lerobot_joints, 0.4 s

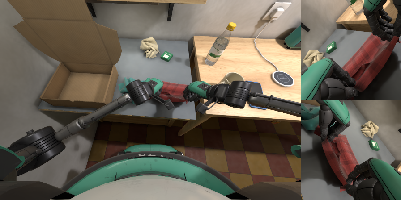R joints 45 78 -71 135 32 -45 45, 373 -182 67, 0 0 -100, 88 47 0, 0, tips 16 50 122, 21 62 124, 4 55 125, -13 55 122, -28 58 109. L joints 28 26 -58 118 7 -72 38, 407 -29 52, 7 -3 -100, -88 47 -7, 0, tips 15 -41 126, 22 -51 126, 2 -47 126, -13 -47 122, -27 -49 110. Torso joints 232. Base. Head 0 55. Camera 129 0 542, 45 0 -89, 0 -100 0
{"right_j1.pos": 44.9, "right_j2.pos": 78.3, "right_j3.pos": -71.2, "right_j4.pos": 135.4, "right_j5.pos": 32.3, "right_j6.pos": -44.7, "right_j7.pos": 45.5, "right_grip.pos": 0, "right_thumb_x.pos": 16.0, "right_thumb_y.pos": 49.8, "right_thumb_z.pos": 122.2, "right_index_x.pos": 21.4, "right_index_y.pos": 61.6, "right_index_z.pos": 124.2, "right_middle_x.pos": 3.7, "right_middle_y.pos": 55.2, "right_middle_z.pos": 124.7, "right_ring_x.pos": -12.8, "right_ring_y.pos": 55.4, "right_ring_z.pos": 121.8, "right_little_x.pos": -28.0, "right_little_y.pos": 57.7, "right_little_z.pos": 109.5, "left_j1.pos": 28.2, "left_j2.pos": 25.8, "left_j3.pos": -57.7, "left_j4.pos": 118.5, "left_j5.pos": 6.9, "left_j6.pos": -72.2, "left_j7.pos": 37.8, "left_grip.pos": 0, "left_thumb_x.pos": 14.6, "left_thumb_y.pos": -40.6, "left_thumb_z.pos": 125.8, "left_index_x.pos": 22.5, "left_index_y.pos": -50.9, "left_index_z.pos": 125.9, "left_middle_x.pos": 2.1, "left_middle_y.pos": -47.4, "left_middle_z.pos": 125.8, "left_ring_x.pos": -12.8, "left_ring_y.pos": -46.9, "left_ring_z.pos": 121.7, "left_little_x.pos": -27.1, "left_little_y.pos": -48.6, "left_little_z.pos": 109.6, "t1.pos": 231.9, "forward.pos": 0.0, "left.pos": 0.0, "turn_left.pos": 0.0, "pan.pos": 0.1, "tilt.pos": 55.0}

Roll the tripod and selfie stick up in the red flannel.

{"right_j1.pos": 45.9, "right_j2.pos": 78.1, "right_j3.pos": -70.5, "right_j4.pos": 135.5, "right_j5.pos": 33.8, "right_j6.pos": -46.3, "right_j7.pos": 44.9, "right_grip.pos": 0, "right_thumb_x.pos": 18.2, "right_thumb_y.pos": 70.6, "right_thumb_z.pos": 111.0, "right_index_x.pos": 20.8, "right_index_y.pos": 50.4, "right_index_z.pos": 121.0, "right_middle_x.pos": 4.3, "right_middle_y.pos": 48.1, "right_middle_z.pos": 121.6, "right_ring_x.pos": -12.8, "right_ring_y.pos": 55.3, "right_ring_z.pos": 121.7, "right_little_x.pos": -28.0, "right_little_y.pos": 58.0, "right_little_z.pos": 109.5, "left_j1.pos": 29.5, "left_j2.pos": 25.6, "left_j3.pos": -57.0, "left_j4.pos": 118.7, "left_j5.pos": 9.6, "left_j6.pos": -73.7, "left_j7.pos": 36.4, "left_grip.pos": 0, "left_thumb_x.pos": 18.6, "left_thumb_y.pos": -74.7, "left_thumb_z.pos": 110.5, "left_index_x.pos": 18.6, "left_index_y.pos": -31.2, "left_index_z.pos": 116.8, "left_middle_x.pos": 4.5, "left_middle_y.pos": -38.9, "left_middle_z.pos": 121.2, "left_ring_x.pos": -12.8, "left_ring_y.pos": -46.9, "left_ring_z.pos": 121.8, "left_little_x.pos": -27.0, "left_little_y.pos": -48.6, "left_little_z.pos": 109.6, "t1.pos": 231.9, "forward.pos": 0.0, "left.pos": 0.0, "turn_left.pos": 0.0, "pan.pos": 0.1, "tilt.pos": 54.9}
